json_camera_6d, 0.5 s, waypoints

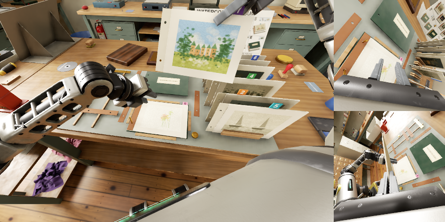R 136 -238 311, -80 52 31, 18 -29 94, 3. L -66 -50 445, 42 7 90, 83 -43 -36, 33. Base. Head -20 52. Camera 434, 0 -62 -79
{"right": {"position": [0.136, -0.238, 0.311], "rotation": [-0.578, -0.804, -0.140, 0.175, -0.290, 0.941], "gripper": 0.003}, "left": {"position": [-0.066, -0.050, 0.445], "rotation": [-0.362, -0.899, 0.245, 0.830, -0.431, -0.355], "gripper": 0.033}, "base": [0.000, 0.000, 0.000], "head": [-0.350, 0.907]}

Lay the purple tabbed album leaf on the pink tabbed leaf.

{"right": {"position": [0.105, -0.237, 0.345], "rotation": [-0.512, -0.854, 0.098, 0.151, 0.022, 0.988], "gripper": 0.000}, "left": {"position": [-0.044, -0.055, 0.423], "rotation": [-0.606, -0.783, 0.143, 0.576, -0.555, -0.600], "gripper": 0.033}, "base": [0.000, 0.000, 0.000], "head": [-0.349, 0.906]}
